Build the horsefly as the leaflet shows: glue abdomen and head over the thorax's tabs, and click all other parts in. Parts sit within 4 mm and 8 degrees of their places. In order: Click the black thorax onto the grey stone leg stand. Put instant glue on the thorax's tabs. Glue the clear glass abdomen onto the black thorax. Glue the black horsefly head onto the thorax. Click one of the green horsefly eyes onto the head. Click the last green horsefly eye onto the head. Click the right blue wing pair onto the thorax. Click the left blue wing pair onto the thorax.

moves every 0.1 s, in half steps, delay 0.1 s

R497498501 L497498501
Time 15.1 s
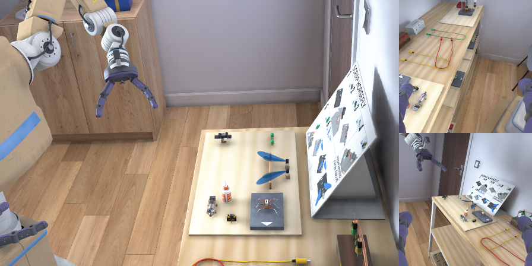C533 R393674459566507575575485435126t500426646i500574647e294688411 L434678567515550415402497481126t500575646i500426647e393595640

B503503499
B510512495
L502498501 B519524490
B527534485
B534542482
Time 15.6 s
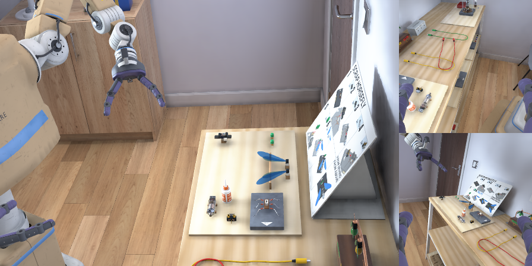C533 R396674460567507574574485434126t500426646i500574647e299688414 L439678568514550415402498482126t500575646i500426647e401595642

B537545481
R499498497 B537545481
B533540483
B527533486
B519523490
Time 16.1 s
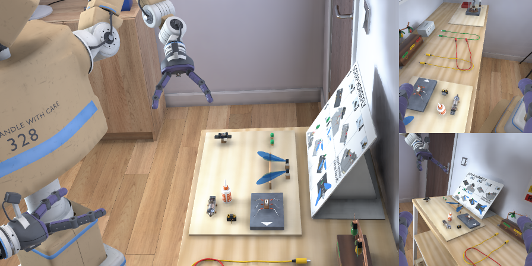C533 R423674467572507569569485429126t500426646i500574647e318688426 L474679571508550414401497490126t500575646i500426647e435595647

B508511495
hold
hold
hold
hold
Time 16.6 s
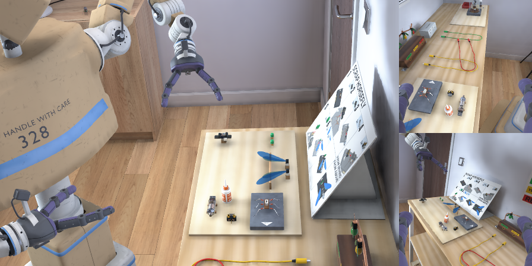C533 R426674468573507568568485428126t500426646i500574647e323688429 L478678571507550414400498491126t500575646i500426647e444594648

hold
hold
hold
hold
hold
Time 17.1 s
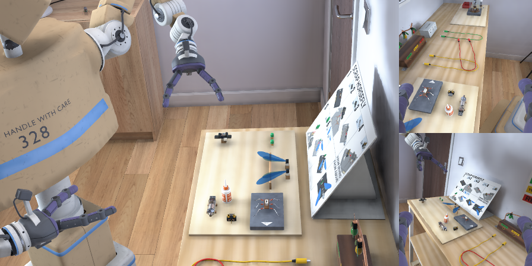C533 R426674468573507568568485428126t500426646i500574647e324688429 L479678571507550414400497491126t500575646i500426647e445595648

hold
L504510520512508483500t500489500i500511500
L511524542524518466500t500488500i500512500
L518536559532526454500t500489500i500511500
L522544566538534447500t500493500i500510500
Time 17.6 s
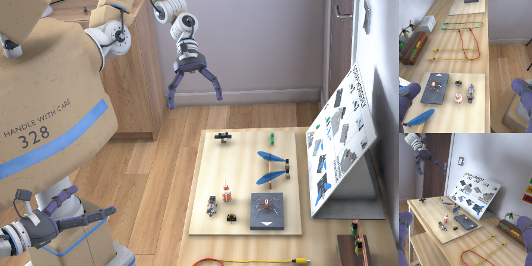C533 R427674468573507568568485428126t500426646i500574647e324688429 L480681575508556418401510497114t500565646i500435647e444593647

L524548573545540445500t500494500i500511500
L524548573547544448500t500495500i500511500
L524548575548546451500t500494500i500511500
L524548573549548455500t500493500i500511500e530490474
L524548573549552459500t500492500i500511500e539494473
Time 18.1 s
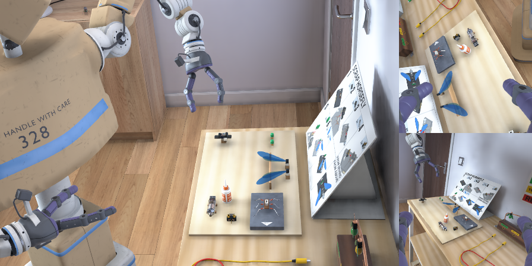C533 R427674468573507568568485428126t500426646i500574647e324688429 L487696597514581444426547548085t500554647i500452647e447589642

L522550573550556464500t500492500i500511500
L522550575551558468500t500492500i500510500
L523550571551558473500t500492500i500505500
L521550564551560479500t500493500i500504500
L519552557552560483500t500494500i500501500
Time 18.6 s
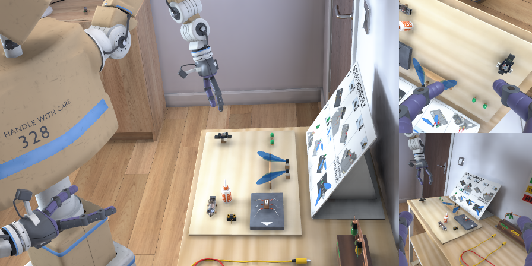C533 R426674468573507568568485428126t500426646i500574647e324688429 L494711617519595476477528593059t500541647i500466647e458591637

L514554547544548489500t500495499i500511498
L510560539532536494500t500496500i500501500e552548494
L507570530518520496500t500493499i500509498
L506574521507506498500t500497500i500496500
L500568513t500499500
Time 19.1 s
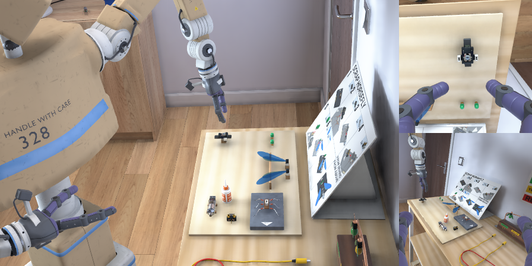C533 R427674468573507568568485428126t500426646i500574647e324688429 L498728628520598497512500599043t500532646i500473646e471602636

L499552504
L496528499t500501500
hold
hold
hold
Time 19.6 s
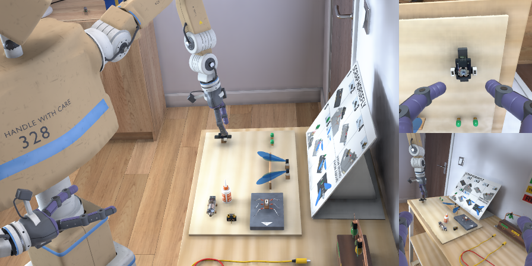C533 R427674468573507568568485428126t500426646i500574647e324688429 L498738629520598498511500599049t500533646i500468646e474614641

hold
hold
L498494499
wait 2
L496496501
hold
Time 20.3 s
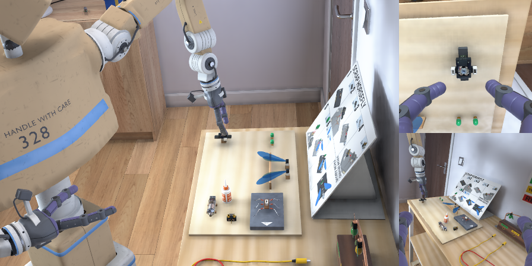C533 R427674468573507568568485428126t500426646i500574647e324688429 L498738629521598498511500599049t500533646i500468646e474614641

hold
L494514498
L492530497
L494536500
L496532501t500494500i500505500
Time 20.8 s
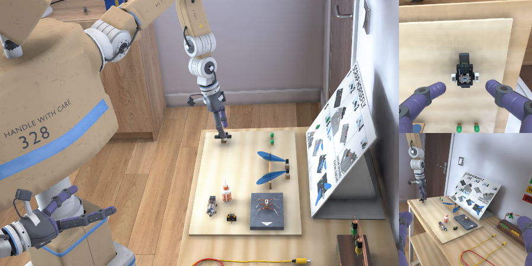C533 R427674468573507568568485428126t500426646i500574647e324688429 L497741629520598497511500599049t500533646i500468646e475617642

L496520499t500497500i500504500
L496508499t500487497i500519496
L498500499501502498500t500495500i500504500
L498498499t500500501i500500501
L497498501500500500500t500488497i500517495
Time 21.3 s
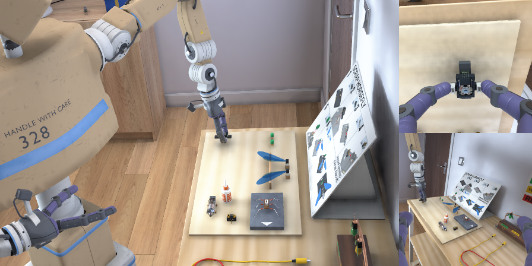C533 R427674468573507568568485428126t500426646i500574647e324688429 L497746629521598497512500599036t500527646i500474646e475623644

Lt500476491i500535485
Lt500469485i500543476
Lt500470486i500542477
L498494499t500470486i500543477
L498474499
